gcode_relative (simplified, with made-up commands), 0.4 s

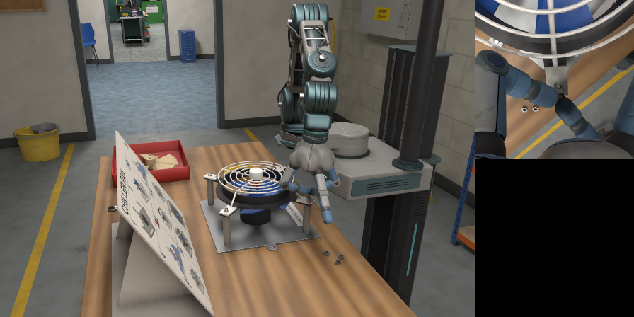R 326 303 103, 4 -4 -100, -100 7 -4, 4, tips 0 -9 126, 130 0 131, 0 14 130, -130 0 131. Base. Camera 723 1159 597, -23 -90 -38, -97 25 -1

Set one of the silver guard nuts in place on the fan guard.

G91 G1 X-0.3 Y0.1 Z-4.8 A0.0 B0.0 C0.0 S0.0
